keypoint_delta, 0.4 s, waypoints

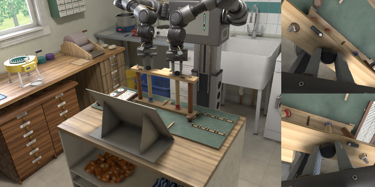R 1 565 1431, 0 100 0, -99 0 11, 29. L 155 565 1321, 0 100 0, -99 0 15, 28. Base. Camera 826, -4 46 89, 100 8 0

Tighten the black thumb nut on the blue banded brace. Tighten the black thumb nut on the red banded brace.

R500501501461500488538500512 L500500500538500510461500489 B500500500
